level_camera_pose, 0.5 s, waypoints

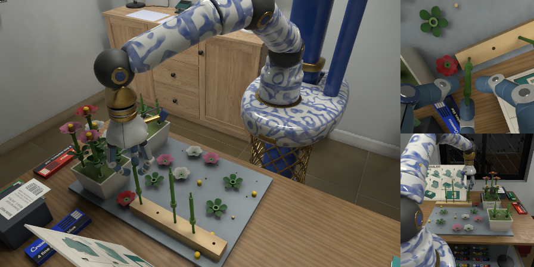R -160 479 509, 0 100 0, 8 0 -100, 22, tips 0 -19 146, 16 10 146, -16 9 146. Base. Camera 1426, 0 60 80, 100 1 0
R460620377500600500508500400022t500500500i500500500m500500500 B500500500

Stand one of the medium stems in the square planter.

R460620377500600500508500400011t500505500i494497501m505497501
